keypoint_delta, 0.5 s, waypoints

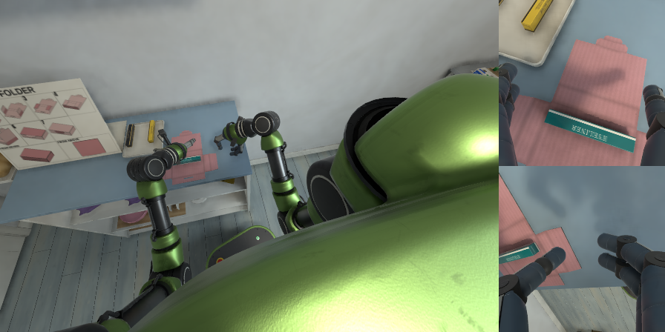R -93 613 397, -37 93 5, 92 37 -12, 33, tips 0 -26 145, 12 24 147, -12 24 147. L -301 599 398, -34 68 65, 90 3 43, 126, tips 0 75 146, 12 -73 147, -12 -74 146. Base. Camera 674, 0 89 46, 100 0 0

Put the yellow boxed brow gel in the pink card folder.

R500500500504502499496498500t500500500i500500500m500500500 L432468623388518482510528353t500500500i500500500m500499500 B500500500
